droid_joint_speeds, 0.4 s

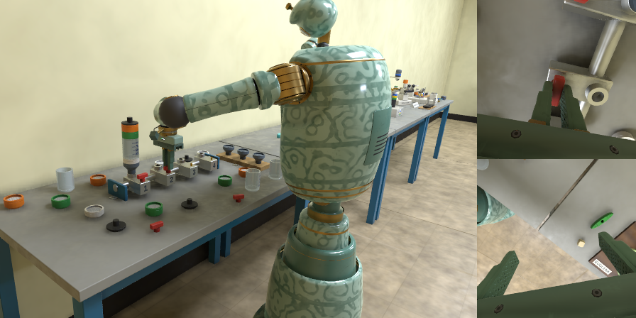R joints 121 93 -91 130 -128 136 115, 320 -404 321, 0 0 -100, 79 -61 0, 110. L joints 76 45 -81 89 -136 99 103, 523 261 88, -1 0 -100, 100 -1 -1, 13. Torso joints 295. Base. Camera -446 1167 542, 56 -77 -30, -80 -60 5

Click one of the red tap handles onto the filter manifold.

[0.00, -0.01, 0.00, -0.01, 0.00, -0.01, 0.01, 0.00, -0.03, -0.01, 0.00, -0.02, 0.00, -0.03, 0.00, 0.92, 0.000, 0.000, 0.000, 0.000]
